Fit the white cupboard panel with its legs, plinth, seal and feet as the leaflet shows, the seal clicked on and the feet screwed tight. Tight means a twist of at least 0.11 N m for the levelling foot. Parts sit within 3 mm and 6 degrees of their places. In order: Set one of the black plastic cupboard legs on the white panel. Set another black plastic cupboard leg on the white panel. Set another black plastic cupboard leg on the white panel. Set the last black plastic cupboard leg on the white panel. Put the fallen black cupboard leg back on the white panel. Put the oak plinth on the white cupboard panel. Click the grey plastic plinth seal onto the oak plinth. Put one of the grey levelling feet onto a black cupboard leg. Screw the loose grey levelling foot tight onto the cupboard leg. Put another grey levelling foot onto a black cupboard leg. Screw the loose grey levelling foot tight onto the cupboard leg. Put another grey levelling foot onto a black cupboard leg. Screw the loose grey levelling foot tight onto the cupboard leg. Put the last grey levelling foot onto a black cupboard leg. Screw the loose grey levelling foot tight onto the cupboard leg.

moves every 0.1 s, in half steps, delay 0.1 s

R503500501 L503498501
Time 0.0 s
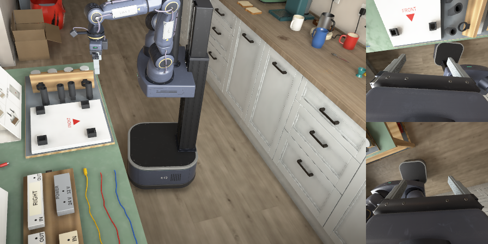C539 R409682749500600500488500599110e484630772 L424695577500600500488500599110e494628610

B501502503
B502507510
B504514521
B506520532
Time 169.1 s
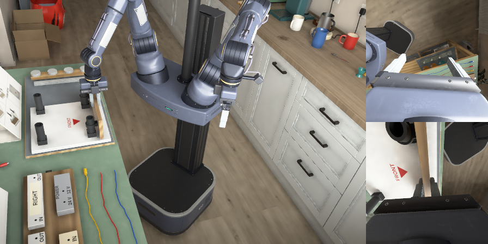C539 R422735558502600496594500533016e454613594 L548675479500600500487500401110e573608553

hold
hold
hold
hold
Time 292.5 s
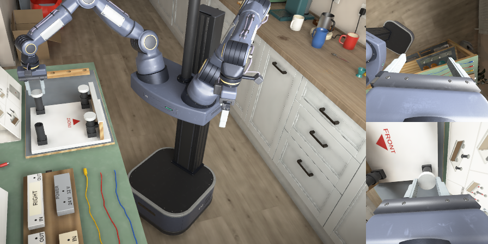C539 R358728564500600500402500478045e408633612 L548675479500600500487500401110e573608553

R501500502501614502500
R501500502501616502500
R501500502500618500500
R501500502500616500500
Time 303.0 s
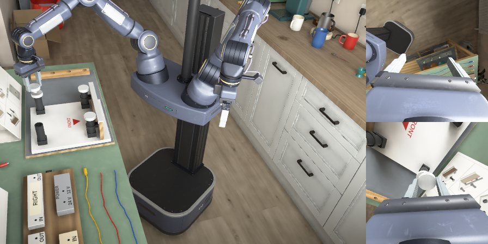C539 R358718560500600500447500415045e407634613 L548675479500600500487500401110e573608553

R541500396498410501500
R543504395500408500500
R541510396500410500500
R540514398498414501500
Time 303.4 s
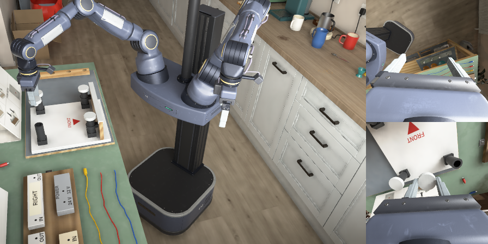C539 R367718535500600500518500402045e406641600 L548675479500600500487500401110e573608553

R536516412498424501500
R528516434500440500500
R516510461500464500500
hold
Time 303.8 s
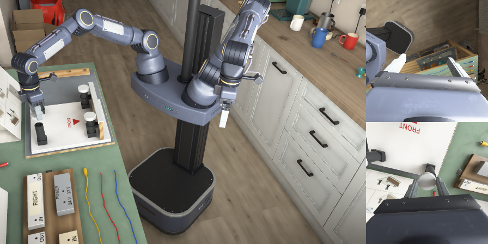C539 R375722516500600500567500426045e408652586 L548675479500600500487500401110e573608553

R501498502498498501500
hold
hold
hold
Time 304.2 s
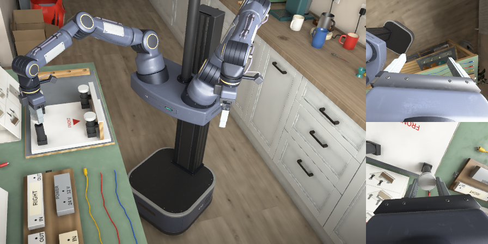C539 R375722514500600500571500430045e409653585 L548675479500600500487500401110e573608553

hold
hold
R499500504
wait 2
R501498502
hold
R501502502
R501506502
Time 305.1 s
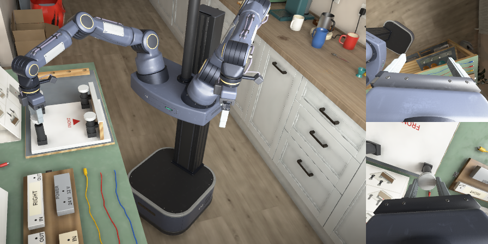C539 R375723514500600500571500430045e408653585 L548675479500600500487500401110e573608553

R501510502
R501510502
R501508502
R501506502
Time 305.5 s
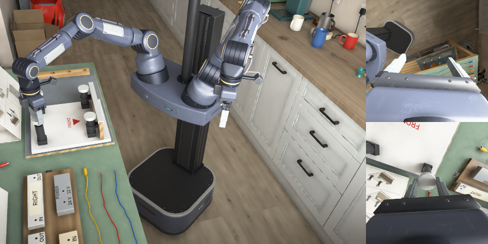C539 R375725514500600500571500430045e408654584 L548675479500600500487500401110e573608553

R501504504500526500500
R501500502500570500500
R501500502500602500500
R501500502500616500500
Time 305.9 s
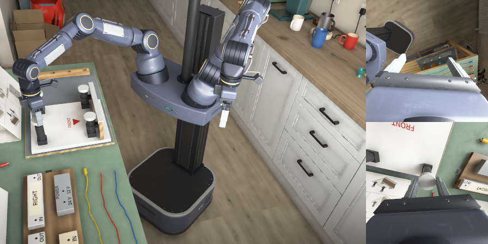C539 R375726514500600500554500416045e409653584 L548675479500600500487500401110e573608553

R503500501500616500500
R503500501498614501500
R501500502498616501500
R501500502498616501500
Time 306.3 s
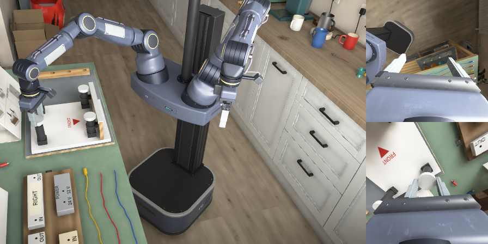C539 R375726514500600500475500403045e411652582 L548675479500600500487500401110e573608553

R501500502500618500500
R500500500500618500500
R500500500498616501500
R501500502498616501500
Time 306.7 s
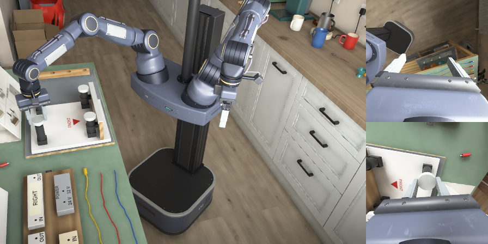C539 R375726514500600501411500454045e413650581 L548675479500600500487500401110e573608553

R501500502498616501500
R501500502498616501500
R501500502498618501500
R500500500500616500500
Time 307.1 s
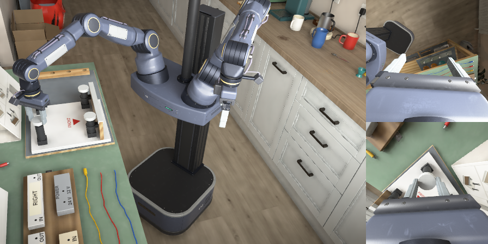C539 R375726514500600500406500535045e416649579 L548675479500600500487500401110e573608553

R500500500500616500500
R501500502500616500500
R501500502498614501500
R501500502498618501500
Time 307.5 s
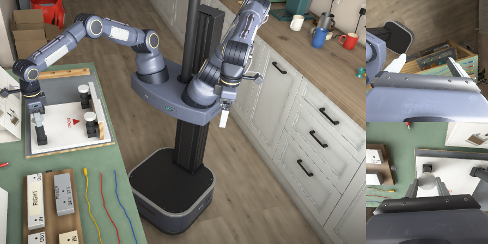C539 R375726514500600501453500589045e419648576 L548675479500600500487500401110e573608553

R501500502500618500500
R501500502500616500500
R501500502500614500500
R501500502500618500500
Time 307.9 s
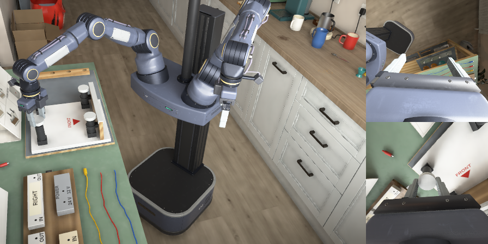C539 R375726514500600500544500590045e421648574 L548675479500600500487500401110e573608553

R501500502500618500500
R501500502500616500500
R501500502500616500500
R501498502500616500500
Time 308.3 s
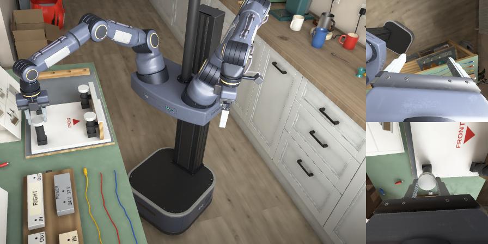C539 R375726514500600500596500527045e424648572 L548675479500600500487500401110e573608553

R501498502500592500500
R501498502500548500500
hold
hold
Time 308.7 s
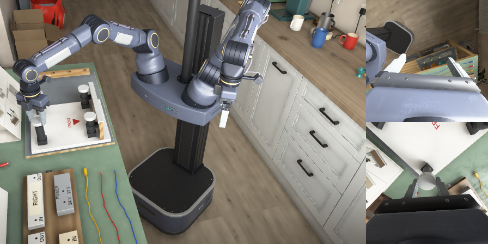C539 R375726514500600501594500466045e426649570 L548675479500600500487500401110e573608553

R501498502498500501510
hold
hold
R501498502
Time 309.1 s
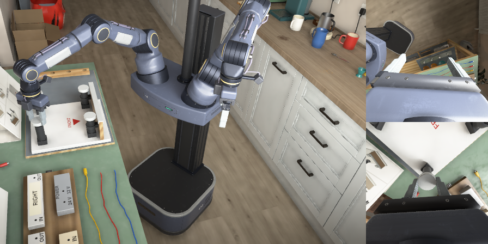C539 R375726514500600500594500466045e426648570 L548675479500600500487500401110e573608553

R501500504500492500500
R501498504500454500500
R501498502500412500500
R499498503500390500500
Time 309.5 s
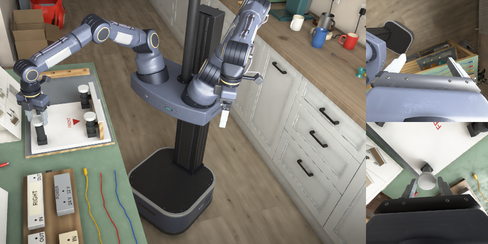C539 R375726514500600500598500478055e426648571 L548675479500600500487500401110e573608553

R501498504500384500500
R501498504500382500500
R501500502500384500500
R501500502500382500500
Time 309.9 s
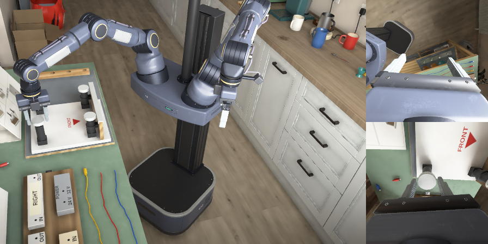C539 R375726514500600500583500555055e423647573 L548675479500600500487500401110e573608553

R501498502500384500500
R499498504500384500500
R499498503500384500500
R501498502500384500500
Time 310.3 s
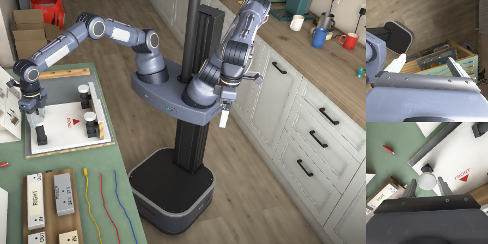C539 R375726514500600500525500597055e420648575 L548675479500600500487500401110e573608553

R501498502500382500500
R501498504500384500500
R501498504500384500500
R501498502500384500500
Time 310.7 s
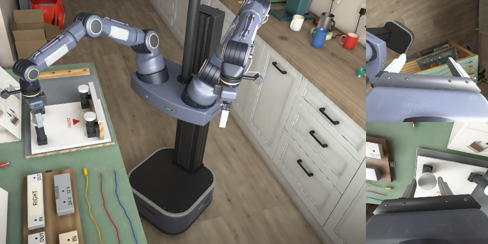C539 R375726514500600500436500577055e418648578 L548675479500600500487500401110e573608553

R503498501500384500500
R501500502500386500500
R501500502500384500500
R501498502500382500500
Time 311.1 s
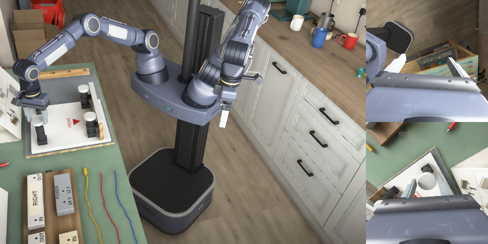C539 R375726514500600500400500505055e415649579 L548675479500600500487500401110e573608553

R501498504500382500500
R501498504500382500500
R501498502500384500500
R501500502498384501500
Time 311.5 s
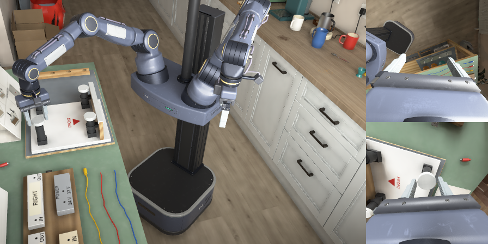C539 R375726514500600500430500429055e413651581 L548675479500600500487500401110e573608553

R503500501498384501500
R501498502500382500500
R501498502500392500500
R501498502500430500500
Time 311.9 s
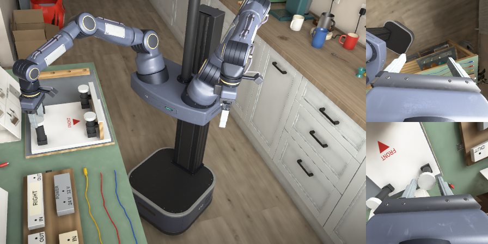C539 R375726514500600500506500400055e410652583 L548675479500600500487500401110e573608553

hold
R501498502500496500500
R501498502498500501486
hold
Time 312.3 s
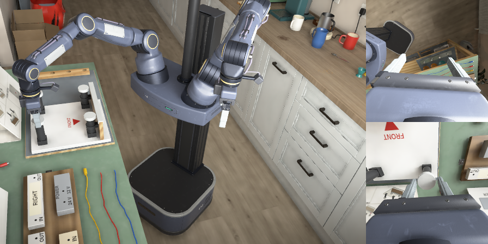C539 R375726514500600500536500407055e410653583 L548675479500600500487500401110e573608553

R501498504500500500500
hold
hold
hold
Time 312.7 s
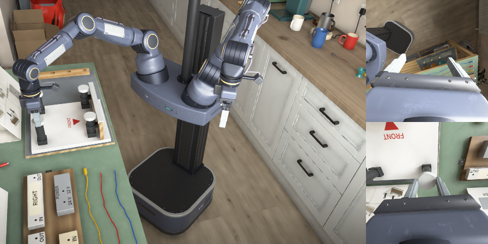C539 R375726514500600500536500407046e410653583 L548675479500600500487500401110e573608553

R501500504500508500500
R501500502500546500500
R501500502500590500500e503502495
R501500502500612500500
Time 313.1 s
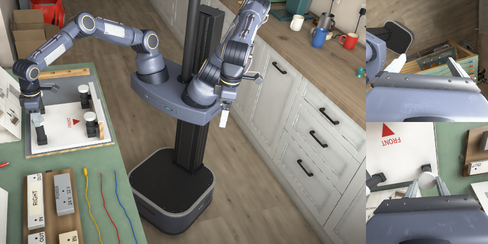C539 R375726514500600500516500401046e410652583 L548675479500600500487500401110e573608553

R501500504500616500500
R501500502500616500500
R501500502500618500500
R501500502500618500500
